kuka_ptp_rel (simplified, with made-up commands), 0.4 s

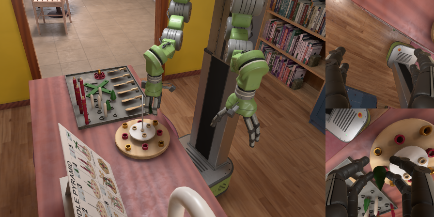R joints -41 5 41 61 51 -136 47, 419 119 116, 1 -1 -100, 71 71 0, 38, tips 18 -27 147, 18 27 146, -18 19 150, -18 -20 149. L joints 47 -26 95 46 65 -154 124, 332 498 237, 1 0 -100, 27 -96 0, 126, tips 18 74 147, 18 -74 147, -18 -74 147, -18 74 147. Torso joints 801. Base. Camera 965 945 879, -47 -64 -61, -83 56 4

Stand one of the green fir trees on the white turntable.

R: PTP_REL {A1 -1.87, A2 10.57, A3 -6.62, A4 -7.05, A5 -3.14, A6 5.24, A7 -8.05}
R: GRIP(37.9)
L: PTP_REL {A1 -0.10, A2 -0.41, A3 0.31, A4 0.19, A5 0.03, A6 -0.07, A7 0.15}
